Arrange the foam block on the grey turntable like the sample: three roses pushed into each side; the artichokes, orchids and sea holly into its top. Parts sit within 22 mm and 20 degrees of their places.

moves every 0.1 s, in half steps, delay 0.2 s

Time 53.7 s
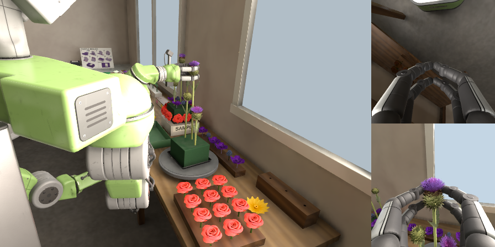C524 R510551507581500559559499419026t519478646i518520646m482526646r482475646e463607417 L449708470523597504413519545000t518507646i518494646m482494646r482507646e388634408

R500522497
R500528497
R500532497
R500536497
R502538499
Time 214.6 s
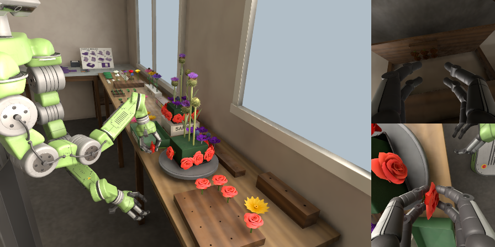C524 R465648507526596505406526480010t519485645i518512645m482513646r482488646e409616444 L459707468562570536466482592044t519530646i518470647m482470647r482530646e362642492

hold
hold
hold
R499500496
hold
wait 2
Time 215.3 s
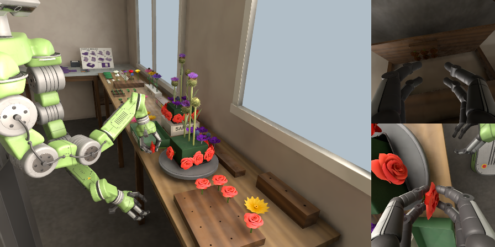C524 R465648507526596506406526480010t519485645i518512645m482513646r482488646e409616444 L459707468562570536466482592044t519530646i518470647m482470647r482530646e362642492

R504498499
R514498499
R524498502
R528498504
R528498504501500502500
R526498506
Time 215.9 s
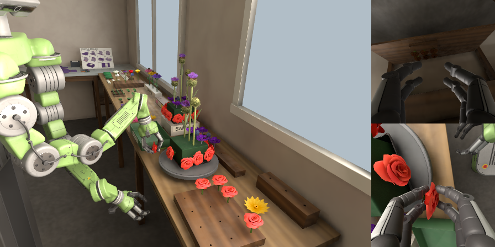C524 R469648508526597505406526480010t519485645i518512645m482513646r482488646e412615445 L459707468562570536466482592044t519530646i518470647m482470647r482530646e362642492

R520498503500500500500
R514498502
hold
hold
R502496499
